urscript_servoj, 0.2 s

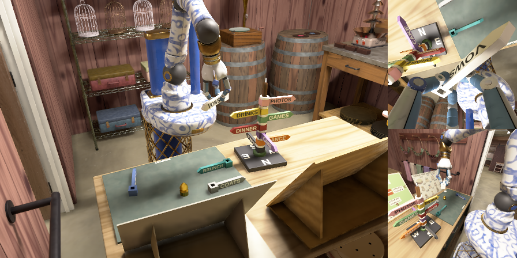R joints -33 11 -40 100 19 81 131, 432 41 309, -14 22 -97, -80 -60 -2, 25, tips 0 -13 148, 14 11 148, -26 15 147. Torso joints 589. Base. Camera 1335 -412 731, -82 32 -48, 38 92 -4
servoj([-0.5796, 0.1989, -0.7042, 1.7528, 0.3317, 1.4155, 2.2885])
rq_move(210)
set_thumb([0.000, -0.013, 0.148])
set_index([0.014, 0.011, 0.148])
set_middle([-0.026, 0.015, 0.147])
set_torso([0.589])
set_base([0.000, 0.000, 0.0000])

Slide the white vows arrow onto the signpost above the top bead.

servoj([-0.5993, 0.2626, -0.6364, 1.5555, 0.3305, 1.5741, 2.1911])
rq_move(237)
set_thumb([0.000, 0.000, 0.141])
set_index([0.009, 0.001, 0.144])
set_middle([-0.020, 0.007, 0.144])
